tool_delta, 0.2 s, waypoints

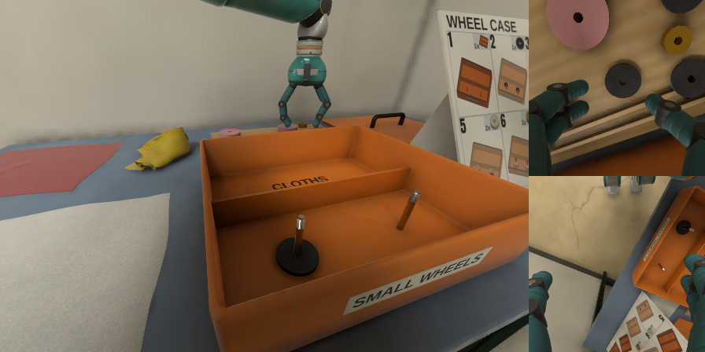R 189 -146 -18, 0 100 0, -71 0 71, 126, tips 0 -75 146, 12 74 147, -12 74 147. L 100 133 526, -1 100 0, 98 1 -19, 56, tips 0 37 145, 12 -36 147, -12 -36 147. Base. Head 45 30. Camera 196, 0 50 87, 100 0 0

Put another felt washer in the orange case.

R500500500 L502508522499500499500t500499500i500500500 B500500500
